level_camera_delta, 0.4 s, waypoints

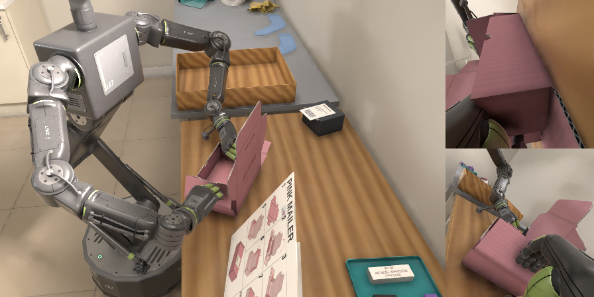R -74 769 705, 21 86 47, 35 -51 78, 50, tips 15 14 124, 21 79 125, 5 79 126, -12 80 121, -27 82 109. L 61 823 970, 79 50 -36, 31 18 93, 0, tips 15 -37 105, 19 -51 109, 6 -46 62, -10 -43 56, -22 -42 51. Base. Camera 1639, -2 62 78, 100 3 0

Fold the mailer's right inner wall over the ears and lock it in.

R521502545517493493501t500500500i500500500m499500499r500500500l500501500 L502511502498499494500t505480487i505519483m500501500r500500500l500500500 B500500500
